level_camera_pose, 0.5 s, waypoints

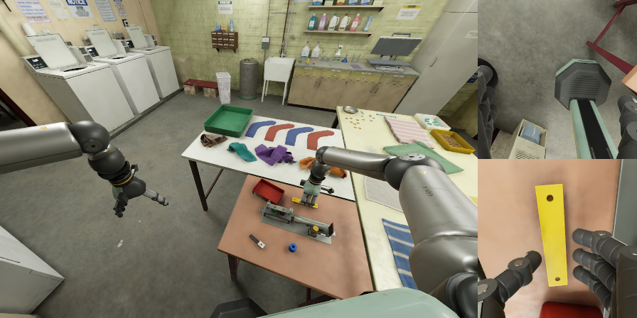R 361 749 475, -2 100 -6, -33 -6 -94, 33, tips 0 -26 145, 23 24 146, 0 24 147, -23 24 147. L -351 527 308, 0 100 0, 99 0 16, 126, tips 0 76 145, 23 -74 147, 0 -74 147, -23 -74 147. Base. Camera 1658, 0 69 73, 100 0 0
R590687369498600494467494406033t500500500i500500500m500500500r500500500 L412632327500600500599500516126t500500500i500500500m500500500r500500500 B500500500

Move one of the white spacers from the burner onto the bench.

R557662361498600494467494406036t500499500i500501500m500502500r500502500
